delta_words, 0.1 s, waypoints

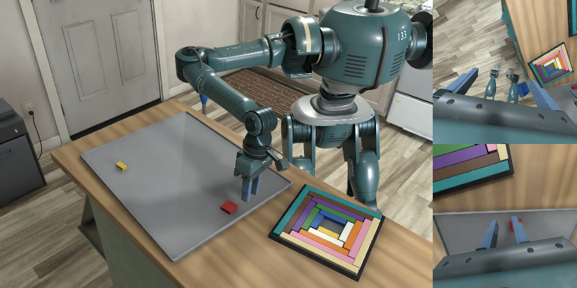R 86 679 711, -8 99 -12, -59 -14 -80, 30. L 597 420 672, 0 100 0, -99 0 -15, 110. Base. Camera 1602, 0 59 81, 100 0 0

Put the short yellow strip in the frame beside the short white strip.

R left 69 away 32 tipaway 1 cw 1 tipright 1 L right 0 B500500500
